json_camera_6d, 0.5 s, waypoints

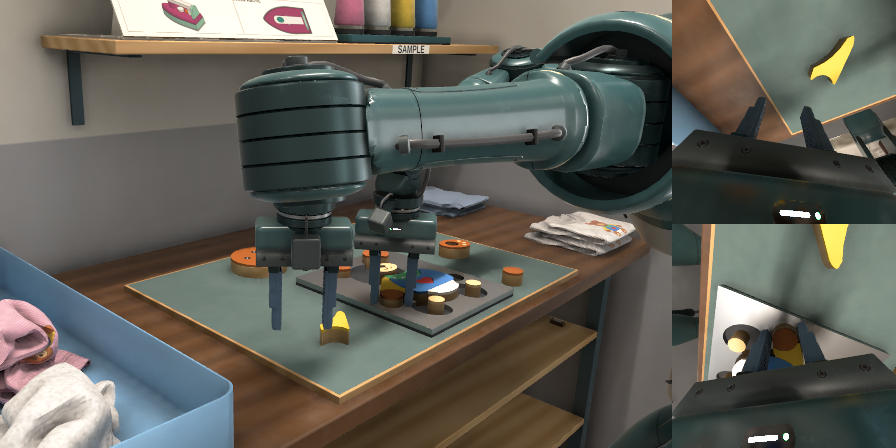R 80 103 966, -4 96 27, -99 -7 11, 38. L -41 113 806, -4 96 28, 99 0 12, 50. Base. Camera 401, 3 -96 -28
{"right": {"position": [0.080, 0.103, 0.966], "rotation": [-0.128, 0.268, -0.955, -0.991, -0.069, 0.113], "gripper": 0.038}, "left": {"position": [-0.041, 0.113, 0.806], "rotation": [-0.113, -0.282, 0.953, 0.993, 0.002, 0.118], "gripper": 0.050}, "base": [0.000, 0.000, 0.000]}

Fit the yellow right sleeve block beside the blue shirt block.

{"right": {"position": [0.081, 0.080, 0.964], "rotation": [-0.101, 0.271, -0.957, -0.994, -0.063, 0.088], "gripper": 0.053}, "left": {"position": [-0.036, 0.111, 0.811], "rotation": [-0.113, -0.282, 0.953, 0.993, 0.002, 0.118], "gripper": 0.050}, "base": [0.000, 0.000, 0.000]}
